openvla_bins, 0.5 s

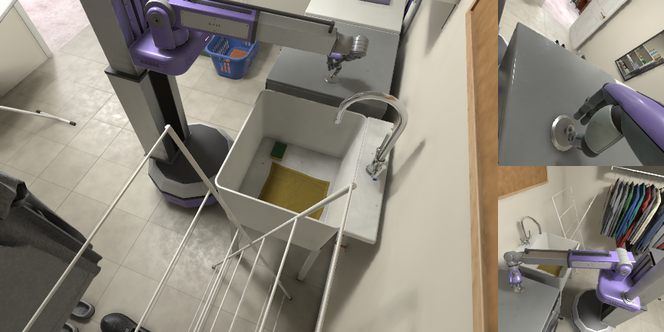R 388 -446 1367, 14 45 88, -46 -76 46, 19, tips 15 28 122, 22 61 122, 4 61 123, -12 55 119, -28 57 107. Camera 1261, 0 -55 -84

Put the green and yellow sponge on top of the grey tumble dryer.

78 180 74 120 115 109 158 128 118 128 127 146 129 128 144 129 128 145 128 129 146 127
